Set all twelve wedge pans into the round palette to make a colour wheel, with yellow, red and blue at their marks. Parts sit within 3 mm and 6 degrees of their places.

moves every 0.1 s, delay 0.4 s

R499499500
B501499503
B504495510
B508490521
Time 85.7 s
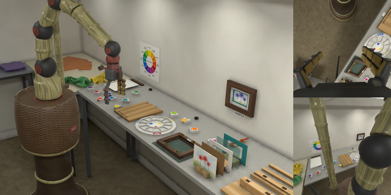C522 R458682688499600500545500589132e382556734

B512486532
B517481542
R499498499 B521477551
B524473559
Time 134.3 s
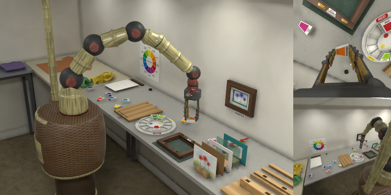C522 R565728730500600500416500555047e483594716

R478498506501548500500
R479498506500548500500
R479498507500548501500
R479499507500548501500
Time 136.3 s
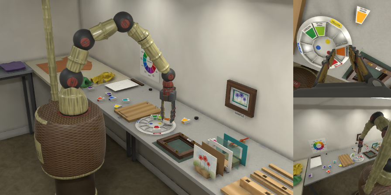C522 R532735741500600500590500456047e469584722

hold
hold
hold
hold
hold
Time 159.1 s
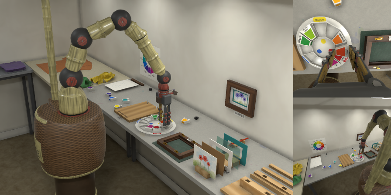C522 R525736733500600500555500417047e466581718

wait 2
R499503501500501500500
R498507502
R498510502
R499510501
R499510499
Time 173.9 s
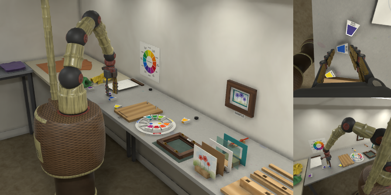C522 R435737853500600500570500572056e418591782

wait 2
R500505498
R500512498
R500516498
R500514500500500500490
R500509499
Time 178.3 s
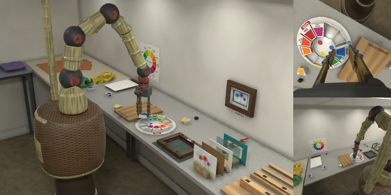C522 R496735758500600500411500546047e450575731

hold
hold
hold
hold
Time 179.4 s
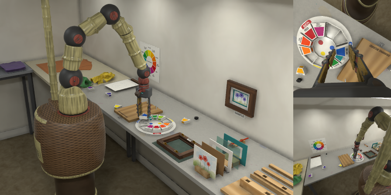C522 R496737758500600500410500544047e452576732

R500507499500500500505
R500503499500500500509
R499500498
hold
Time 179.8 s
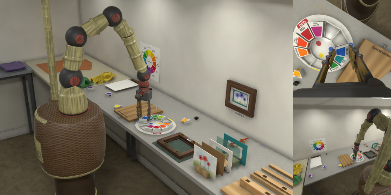C522 R496742758500600500410500544047e454579734

hold
hold
hold
R500494499
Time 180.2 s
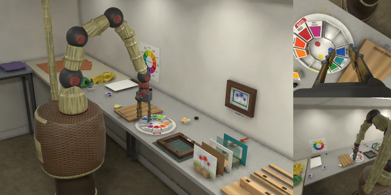C522 R496743758500600500410500544056e455580734

R499487501
R495477507501502500500
R489470516500504500500
R480469531500506500500
R472473545500508500500
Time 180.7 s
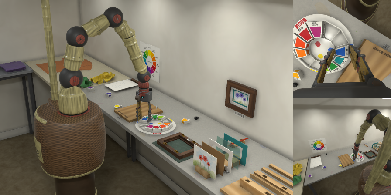C522 R496741758500600500410500544056e454579733

R467483555500510501500
R464491560501510501500
R463497562501510501500
R462498562501509501500
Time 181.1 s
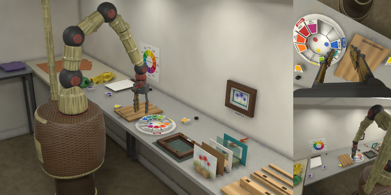C522 R489730770501600500414501552056e443572736

R462499561501509501500
R462499561501510501500
R462498562501510501500
R462498562502510501500
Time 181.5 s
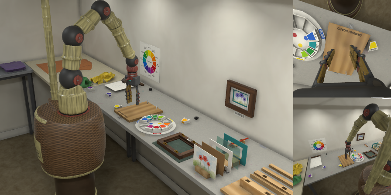C522 R474728796501600499422501563056e435573748

R462499562502510501500
R463499562502510501500
R463499562501509501500
R463499561501509501500
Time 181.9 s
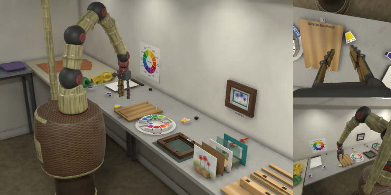C522 R458728821501600499432501573056e428577761

R465501558501510500500
R467504554502510500500
R472510546502510501500
R477514537501509501500
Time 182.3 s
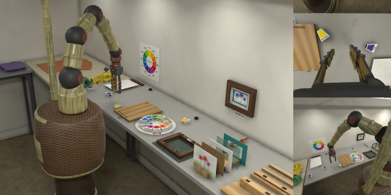C522 R443728847500600499443501582056e421584775

R484517527501507501500
R488516519501505500500
R493512510502503500500
R496506504502502500500
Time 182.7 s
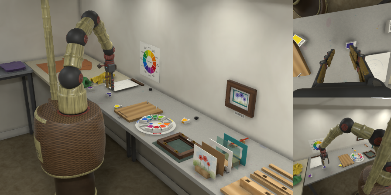C522 R431732867500600499455501589056e415595787

R499502500
hold
R500499499
hold
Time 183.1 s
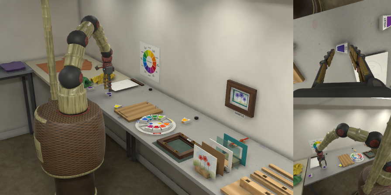C522 R428737873500600500460500591056e414600791

hold
hold
hold
hold
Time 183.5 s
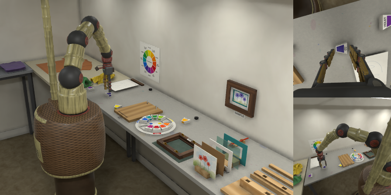C522 R428738873500600500460500592056e414601792

hold
R500504498
R501511497
R500516497
R500514498500500500490
R499510498
R500504498
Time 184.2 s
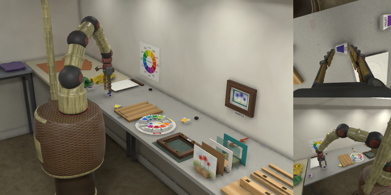C522 R428740872500600500460500592056e414602792

hold
hold
R499498499500500500494
hold
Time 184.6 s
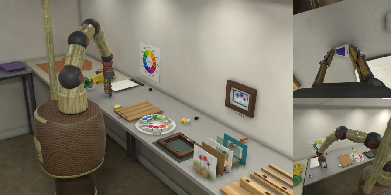C522 R428745872500600500460500592053e415605794

R499498499500500500492
hold
hold
R500498499500500500504
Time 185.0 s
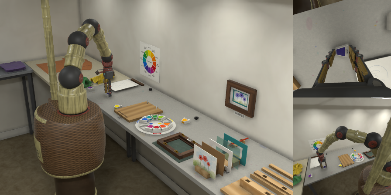C522 R428746872500600500460500592047e415606794

hold
hold
hold
hold
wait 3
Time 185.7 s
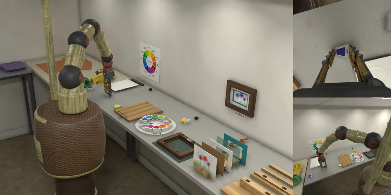C522 R428746872500600500460500592047e415606794

hold
R499492498
R500485498
R501473495500499500500
R504464490500497500500
R511463477500493500500
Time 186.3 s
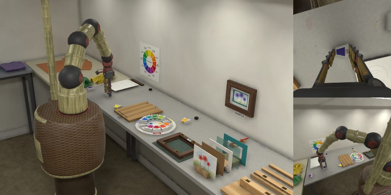C522 R428745872500600500460500592047e415605794

R518468464500489500500
R526480449500486500500
R530489441499485500500
R533497436499484500500
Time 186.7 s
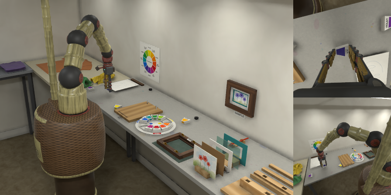C522 R430733868500600500455500589047e415595787

R533499437499484499500
R533499436499484499500
R533498435499484499500
R533498435499484499500
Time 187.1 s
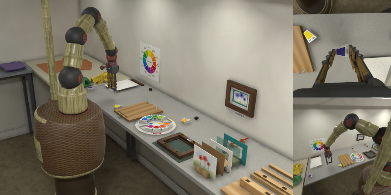C522 R442728846499600501438499578047e421583774

R533499435498484499500
R533499436498484499500
R534499436499484499500
R534499435499484499500
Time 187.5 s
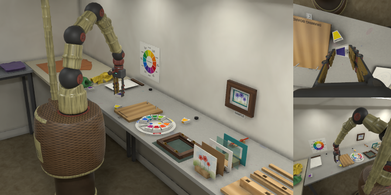C522 R456728820500600501421499562047e427576759

R534499434499484499500
R534499435499484499500
R533499436499484499500
R531501439498484499500
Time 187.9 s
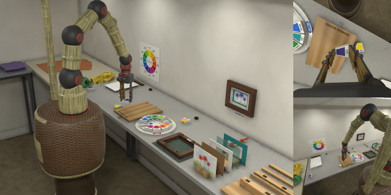C522 R470728794499600501409499542047e433571746

R530503443498484499500
R526507451498484499500
R521510459499485499500
R516512470499488499500
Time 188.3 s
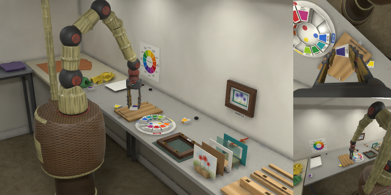C522 R483728768499600501402499520047e440569733

R511511479499491499500
R506509488499494500500
R503505493
R501502497
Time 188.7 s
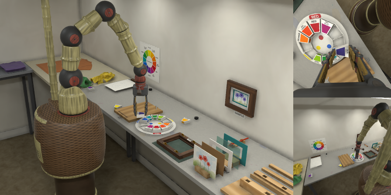C522 R492732751500600501400500499047e447571727

R500499499500500499500
hold
R500498499
hold
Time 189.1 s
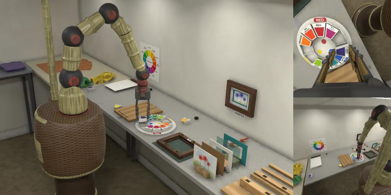C522 R494735748499600500400499494047e450573726

hold
hold
R500499499
hold
hold
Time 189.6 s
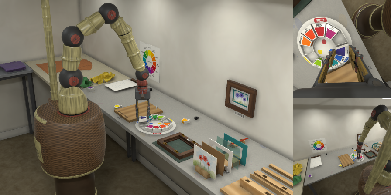C522 R494736748500600500400500494047e450573726

R500498498
hold
R500498499
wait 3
R499502500
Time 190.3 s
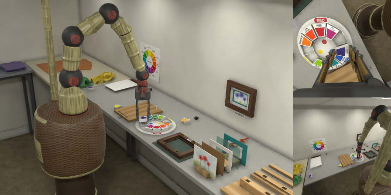C522 R494736748500600500400500494047e450574726

R499506501
R499510500
R499510500
R499510499
R500509499501500500510
R499506498500500500505
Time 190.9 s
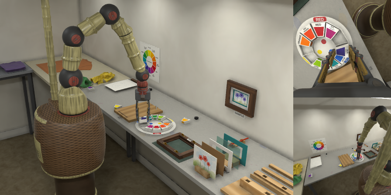C522 R494738748500600500400500494047e451575727

R499503498500500500509
hold
hold
R500499499
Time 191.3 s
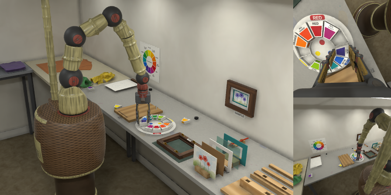C522 R494743748500600500400500494047e454578729

hold
hold
hold
R499493499
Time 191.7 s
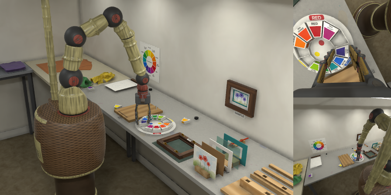C522 R494743748500600500400500494056e454578729

R498487501
R494477507500496500500
R488471515500492500500
R480469529500486500500
R470473541500482500500
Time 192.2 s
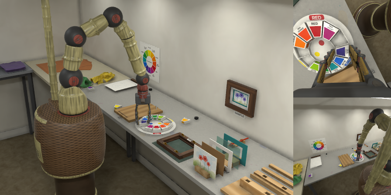C522 R494742748500600500400500494056e453577728

R464483551500479500500
R461491557501478501500
R460497558501478501500
R460498558501478501500
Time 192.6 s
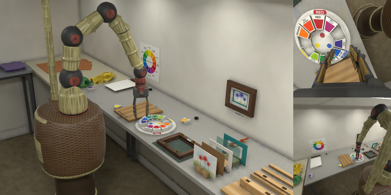C522 R488731757500600500402500480056e442570731

R460499557501478501500
R459499557501478501500
R459499558501478501500
R459499558501478501500
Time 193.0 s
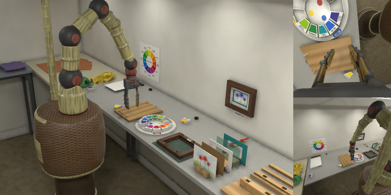C522 R473728780501600499413500451056e433569741

R460499558501479501500
R460499557501479501500
R460499558501478501500
R460499558501478501500
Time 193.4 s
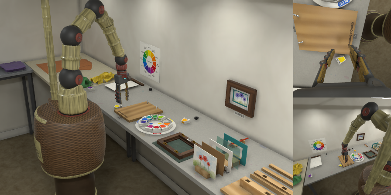C522 R456728804501600499432500426056e425572754

R460499558501478501500
R459498558502478501500
R459499557502478501500
R460499557501478501500
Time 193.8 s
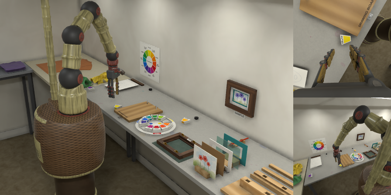C522 R440728828501600499458499409056e418578767

R461499558501478501500
R461499558501478501500
R460498557501478500500
R460498556501479500500
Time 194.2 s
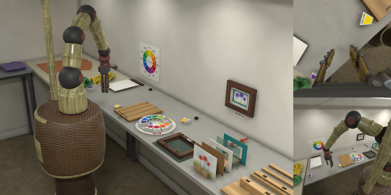C522 R423728852501600499488499401056e410586779

R462501554502479501500
R466505549502478501500
R471510542501479500500
R476514535501481500500
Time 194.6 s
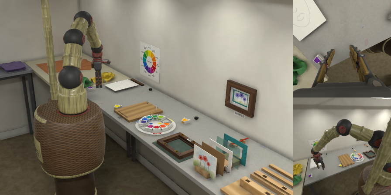C522 R407728876501600499519499402056e401598792

R482517525501484501500
R488516517502488501500
R494511508502492500500
R497506503
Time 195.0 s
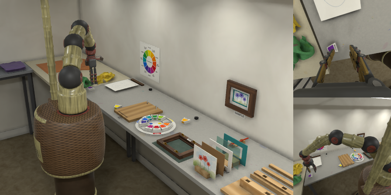C522 R393731896501600499548499412056e395615803

R499501500501499500500
R499499499
hold
hold
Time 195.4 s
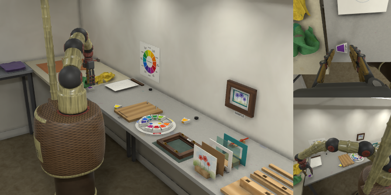C522 R389737903500600500561499421056e393623807

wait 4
R499497498
hold
hold
R500498498
R500502498
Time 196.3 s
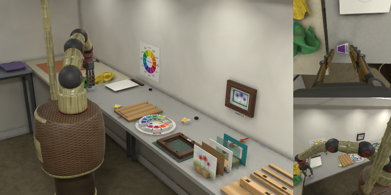C522 R388738903500600500561500421056e393623807

R500508498500499500500
R500514498
R500515498
R500513498500500500490
R500506498
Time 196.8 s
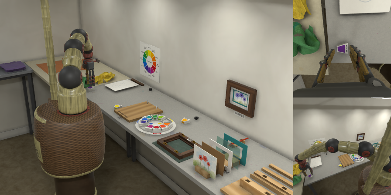C522 R388739903500600500561500421056e393624807

R500501498
R499499498
hold
R499499498500500500492
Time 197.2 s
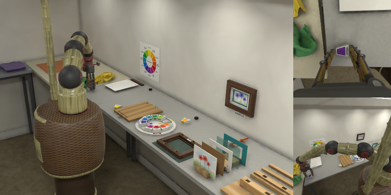C522 R388745903500600500562500421056e393628808

hold
hold
hold
hold
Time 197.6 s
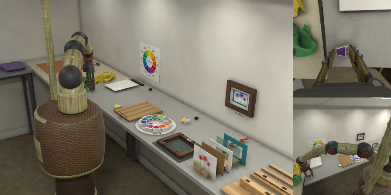C522 R388745903500600500562500421047e393628808

R500499498500500500504
hold
hold
hold
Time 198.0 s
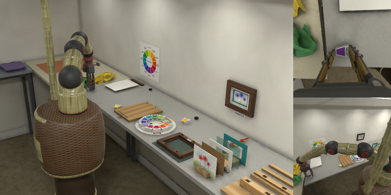C522 R388745903500600500562500421047e393628808

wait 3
R499493498
R500486497
R501473496501501500500
R505464490500503500500
R513462479500507500500
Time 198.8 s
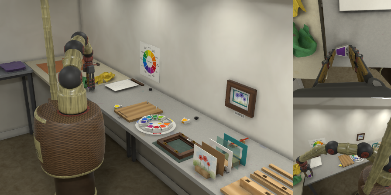C522 R388745903500600500562500421047e393628808

R521469465500511500500
R530479453500514500500
R536489445499515500500
R538496441499515500500
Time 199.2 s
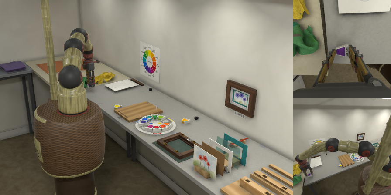C522 R390735901500600500559500419047e395616804

R538498440499516500500
R538498440499516500500
R538499440498516500500
R539499440498516500500
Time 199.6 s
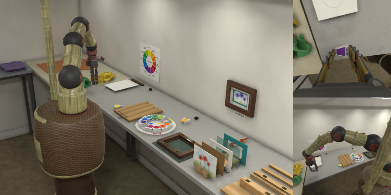C522 R403728881500600501542501409047e402597791

R539499440499516499500
R539498440499515499500
R538498440499515500500
R539498440499516500500
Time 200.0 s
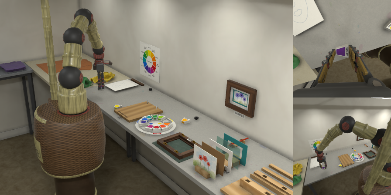C522 R419728857499600501520501402047e410585778

R539499440499516499500
R539499440499516499500
R539499440499516499500
R540498440499516500500
